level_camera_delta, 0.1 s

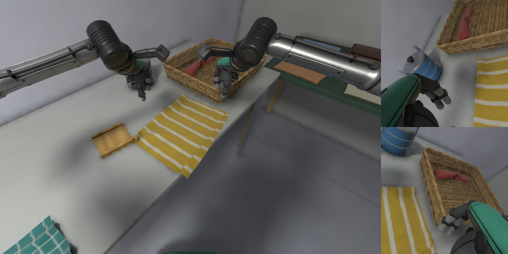R 101 323 454, 0 100 3, -15 -3 99, 35, tips 15 22 125, 24 72 126, 6 72 125, -10 40 66, -22 39 59. L -147 326 446, -1 100 3, 1 3 -100, 35, tips 15 -22 125, 24 -72 125, 6 -72 125, -10 -40 66, -21 -39 59. Base. Head 0 42. Camera 495, 0 74 67, 100 0 0

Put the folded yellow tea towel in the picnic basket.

R501501501500500500501t500500500i501500500m500501500r500501500l500500500 L501500501500500500499t500500500i500499500m500500500r500500500l500500500 B498515483 E500501
